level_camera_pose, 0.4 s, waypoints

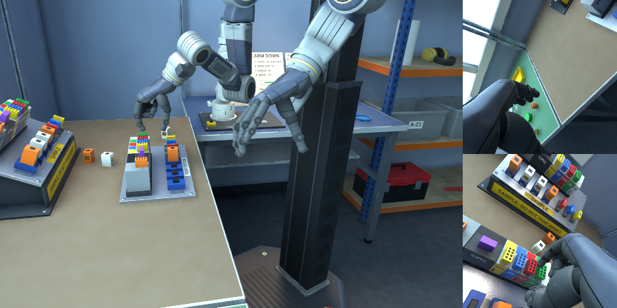R -206 319 895, -1 100 1, -100 -1 -9, 24, tips 15 19 124, 15 74 125, 6 43 73, -10 41 64, -22 39 58. L 79 241 577, 7 92 -38, 98 0 19, 96, tips 15 12 123, 21 -106 124, 4 -106 125, -13 -107 122, -28 -104 102. Base. Camera 1244, 1 40 91, 100 -3 0
R448580474499600501400499491024t500500500i500500500m500500500r500500500l500500500 L520560394507592462598500519096t500500500i500500500m500500500r500500500l500500500 B500500500

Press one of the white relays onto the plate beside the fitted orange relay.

R422583476500600500401500511024m500500501r500499503
